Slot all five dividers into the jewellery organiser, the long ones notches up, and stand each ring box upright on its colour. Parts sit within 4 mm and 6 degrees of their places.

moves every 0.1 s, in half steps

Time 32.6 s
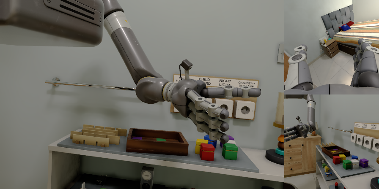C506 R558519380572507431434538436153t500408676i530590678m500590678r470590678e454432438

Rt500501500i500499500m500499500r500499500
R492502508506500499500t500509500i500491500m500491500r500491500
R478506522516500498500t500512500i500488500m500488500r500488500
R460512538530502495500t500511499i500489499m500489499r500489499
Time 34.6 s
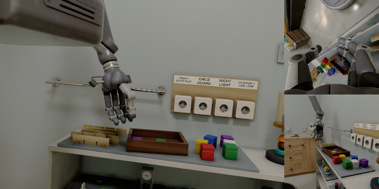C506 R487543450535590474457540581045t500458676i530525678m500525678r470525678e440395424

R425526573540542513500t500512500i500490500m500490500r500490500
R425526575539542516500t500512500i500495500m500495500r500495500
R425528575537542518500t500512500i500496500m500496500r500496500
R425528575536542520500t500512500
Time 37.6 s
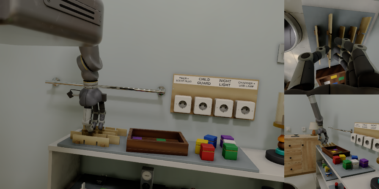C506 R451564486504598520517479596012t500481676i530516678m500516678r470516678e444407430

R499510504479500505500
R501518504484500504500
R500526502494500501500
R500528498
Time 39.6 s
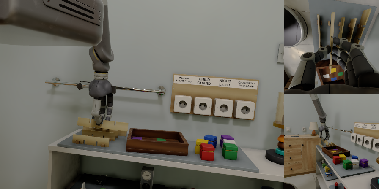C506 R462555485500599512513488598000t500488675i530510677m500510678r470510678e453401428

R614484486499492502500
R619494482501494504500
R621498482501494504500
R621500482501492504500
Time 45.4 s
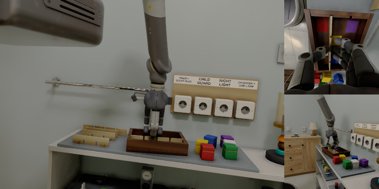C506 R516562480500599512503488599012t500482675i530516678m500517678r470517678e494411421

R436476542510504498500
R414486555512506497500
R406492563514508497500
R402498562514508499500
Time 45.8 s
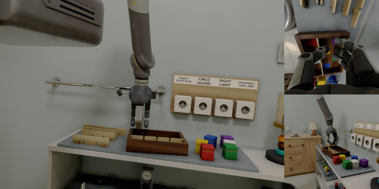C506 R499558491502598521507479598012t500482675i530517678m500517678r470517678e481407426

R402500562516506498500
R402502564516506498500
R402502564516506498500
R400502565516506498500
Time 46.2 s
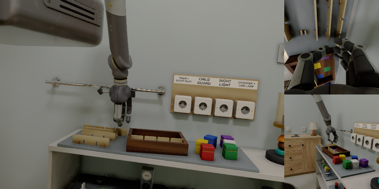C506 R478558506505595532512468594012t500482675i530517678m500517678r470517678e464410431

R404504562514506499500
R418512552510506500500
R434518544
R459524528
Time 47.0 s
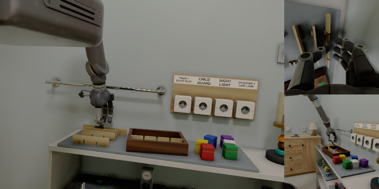C506 R457564519507592538515461591012t500482675i530517678m500517678r470517678e445420435

hold
R500500500
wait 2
R500510502490500502500
R499520504481502505500
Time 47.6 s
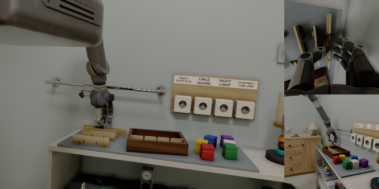C506 R457565520505594534516466593012t500482675i530517678m500517678r470517678e445422435

R499524506474502504500
R499524504474500504500
R500520502480498503500
R502514500488500503500t500503500i500496500m500496500r500496500
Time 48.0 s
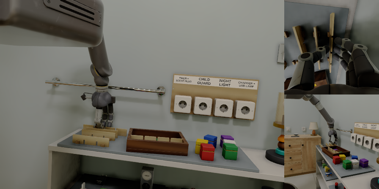C506 R457570520503598518516482597012t500482675i530517678m500517678r470517678e445432438

R500508500494500501500t500504500m500495500r500495500
R500506500i500495500r500495500
Rt500504500i500495500m500495500r500495500
Rt500504500i500495500m500495500r500495500
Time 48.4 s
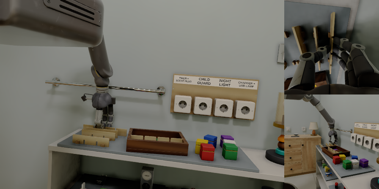C506 R457572520503599516516484597003t500485676i530511678m500512678r470511678e446435438

Rt500499500i500495500m500495500r500495500
Rt500504498i500498499m500498499r500498499
R500498500t500514494i500494497m500494497r500494497
R500488498508500498500t500523489i500491495m500490495r500490495
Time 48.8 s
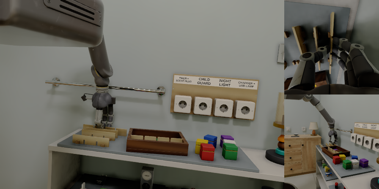C506 R457571520503599517516483597000t500486675i530509678m500510678r470510678e446435438

R500476498516500498500t500525487i500489494m500489494r500488494
R499468496518500498500i500488495m500488495r500487494
R503464495518500496500
R510454491518500496500t500523488m500487495
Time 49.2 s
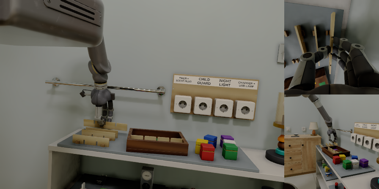C506 R457564520505595530516470594000t500487675i530510678m500510678r470509678e445424436

R525444486518500498500
R557450472510498500500
R587464459498494500500
R606480454488492503500
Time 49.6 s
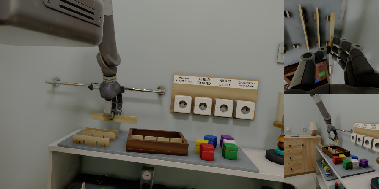C506 R471554513505594534513465593000t500487675i530510678m500509678r470509678e455410432

R612492451483490506500
R616498450483490506500
R616498450483490506500e592502478
R614500451483490506500e581510479
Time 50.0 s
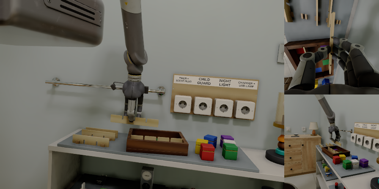C506 R496553502499597523507478597000t500487675i530510678m500509678r470509678e477409427

R610502452483490506500e581518479
R599504456486492503500
R582506464490496502500
R552510475494498501500
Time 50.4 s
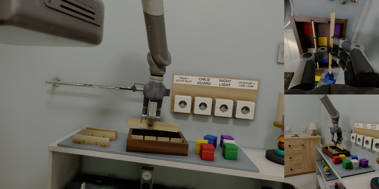C506 R516555493495599514502486599000t500487675i530510678m500509678r470509678e492412423

R528512487
R511508495
hold
R500500500
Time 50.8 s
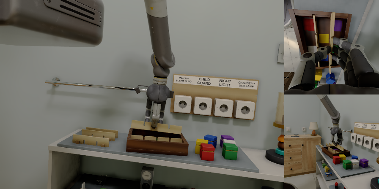C506 R518556492495599513502487599000t500487675i530510678m500509678r470509678e495414422

hold
hold
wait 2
R500500500502500500500
R500502502502498501500
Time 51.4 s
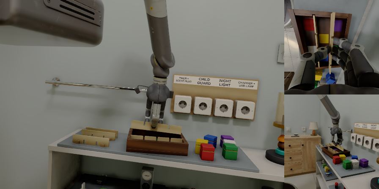C506 R518556492495599514502486599000t500487675i530510678m500509678r470509678e495414422

R502504501502498501500
R502508501
R500510500
R498510500
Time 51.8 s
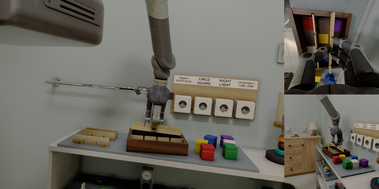C506 R518558492495599515501485599000t500487675i530510678m500509678r470509678e496415422

R500510500
R504510499500498500500
R504506499501498498500
R502504500501500496500
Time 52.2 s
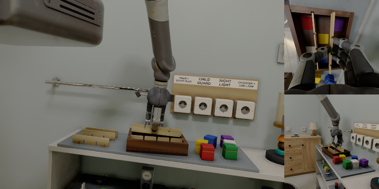C506 R519560492495599515500485599000t500487675i530510678m500509678r470509678e496417423

R500502500499502496500
R500504500499502496500
R500502502
R499502502500502498500
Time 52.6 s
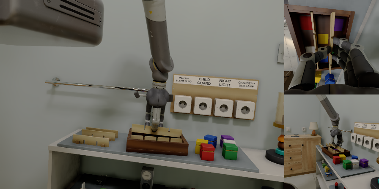C506 R519560492498599515501485599000t500487675i530509678m500509678r470509678e494416424

R499506502
R498508500501500498500
R498508499501498496500
R500510498
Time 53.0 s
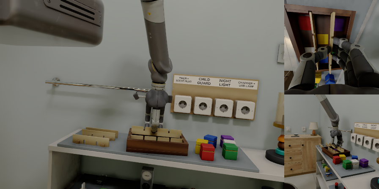C506 R518562492499599515501485599000t500487675i530510678m500509678r470509678e493417425

R498510499
R500512498
R500512498
R500512500
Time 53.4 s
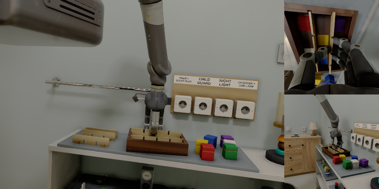C506 R518564492500599515500485599000t500487675i530510678m500509678r470509678e493419425

R500512500t500522489i500487494m500487494
R500510500
R500510500
R500510498
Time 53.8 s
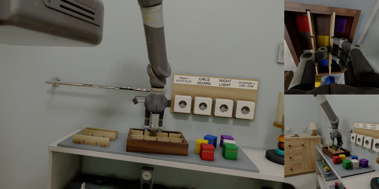C506 R518567492500599515501485599000t500487675i530510678m500509678r470509678e493421426

R500508498t500517492i500490496m500490496r500490496
R500506500t500506498i500497499m500497499r500497499
R500504500t500499500i500501500m500501500r500501500
Rt500498500i500502500m500502500r500502500
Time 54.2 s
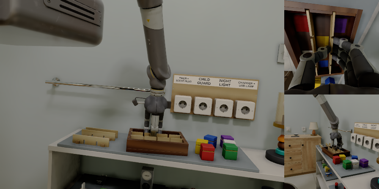C506 R518568492500599515501485599001t500486675i530511678m500510678r470510678e493422426

Rt500497500i500503500m500503500r500503500
Rt500497500i500503500m500503500r500504500
Rt500497500m500503500
Rt500498500i500503500m500504500r500504500
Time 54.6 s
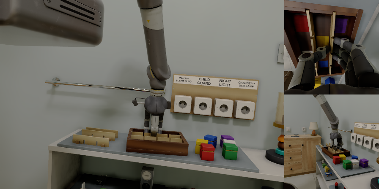C506 R518568492500599515500485599007t500483675i530514678m500514678r470514678e493422426

R500498500i500503500
R502486500
R500472498t500499500
R500458498
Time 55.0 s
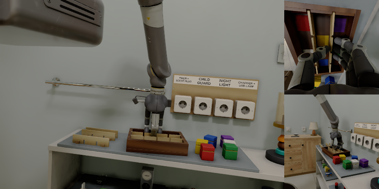C506 R518566492500599515500485599011t500482675i530516678m500516678r470516678e493420425

R500452500
R500458500
R500468500
R500484500
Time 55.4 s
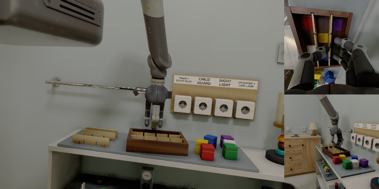C506 R518557492500599515500485599012t500481675i530517678m500517678r470517678e492413423

hold
hold
hold
Rt500499501i500501500m500501500r500501500
Rt500489504i500516504m500511503r500516504
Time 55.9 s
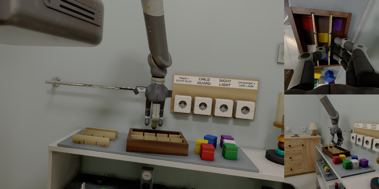C506 R518556492500599515500485599012t500481676i530517678m500517678r470517678e492412423

Rt500470508i500553505m500534507r500549506
Rt500441505i500581494m500558504r500581495
Rt500439499i500588478m500561497r500581483
Rt500451493i500554480m500545493r500556480
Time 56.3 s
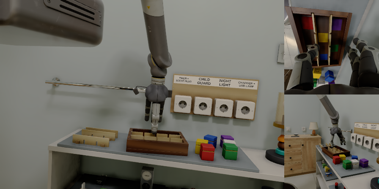C506 R518556492500599515500485599109t500436684i530591678m500567684r470588679e492412423

Rr500527485
Rt500486495i500512490m500509497r500516489
Rt500493497i500511491r500513490
R498498500t500501499m500497500
